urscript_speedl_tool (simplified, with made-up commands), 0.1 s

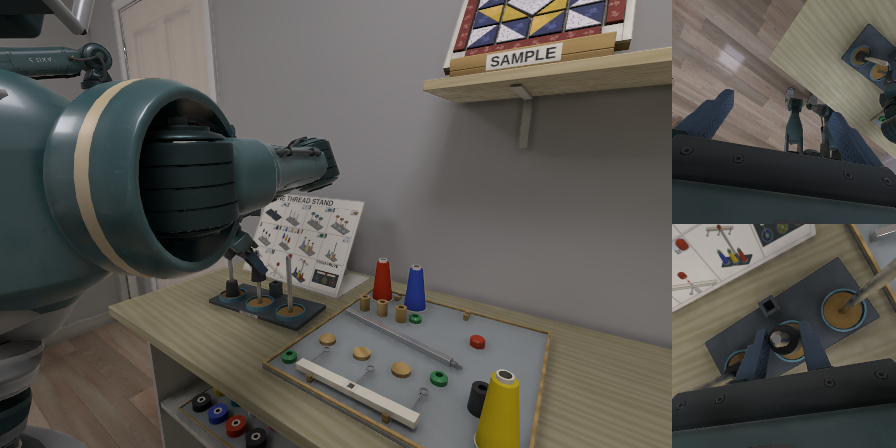R -206 295 808, 43 83 36, 64 0 -77, 35. L -581 -14 850, 0 100 0, 98 0 -20, 110. Base. Camera 1217, 0 22 98, 100 1 0

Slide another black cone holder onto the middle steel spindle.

right: speedl(in_tool([-0.091, 0.000, 0.136, 0.00, 0.00, 0.00]), a=5)
right: rq_move(253)
left: speedl(in_tool([0.000, 0.000, 0.000, 0.00, 0.00, 0.00]), a=5)
left: rq_move(0)
set_base([0.000, 0.000, 0.00])
